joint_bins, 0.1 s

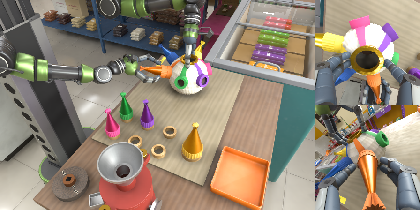R joints -46 -1 71 143 -30 -22, 479 185 117, 83 47 -30, 30 -83 -47, 55, tips 0 -36 146, 12 37 148, -12 37 148. L joints 11 20 83 40 -99 100, 596 255 164, 0 1 -100, 23 -97 -1, 75, tips 0 46 145, 12 -46 146, -12 -46 146. Torso joints 800. Base. Camera 858 -540 688, -34 64 -69, 90 44 -3

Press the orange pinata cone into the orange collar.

127 122 137 126 130 132 218 128 128 128 128 128 128 128 128 128 128 128 129 128 128 128 174 128 129 128 128 128 128 128 128 128 128 128 128 128
